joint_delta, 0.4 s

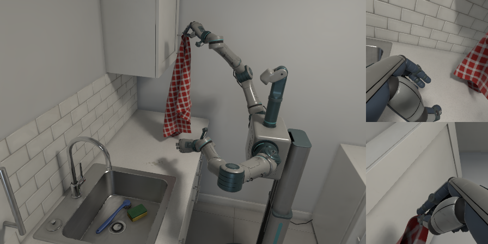R joints 154 37 77 79 -111 -100 87, 547 -291 1636, 71 -57 -42, 32 -27 91, 0, tips 16 41 123, 26 48 119, 7 48 123, -8 28 65, -17 31 56. L joints 114 58 63 136 -134 -39 148, 467 -29 1077, 6 -81 -58, -100 -8 1, 45, tips 15 -17 122, 21 -78 123, 4 -78 123, -13 -78 119, -27 -80 107. Torso joints 841. Camera 317 1232 1881, 12 -88 -47, -98 -17 5

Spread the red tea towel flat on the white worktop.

R478383473396514386566500t504532482i493488495m497484491r500500499l501500501 L358468579538392346670501t500501500i500500500r500501501l500500500 T503
